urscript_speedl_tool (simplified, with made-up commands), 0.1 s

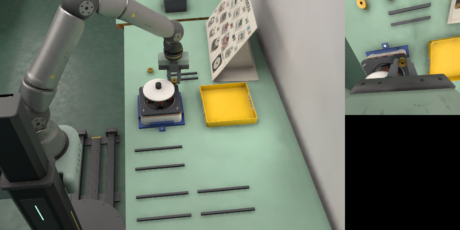R -21 1017 1113, 0 100 0, 100 0 1, 22. Base. Camera 1912, -2 74 68, 100 3 0

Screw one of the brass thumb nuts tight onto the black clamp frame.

speedl(in_tool([0.004, -0.001, 0.024, 0.00, 0.00, 0.00]), a=5)
rq_move(255)
set_base([0.000, 0.000, 0.00])
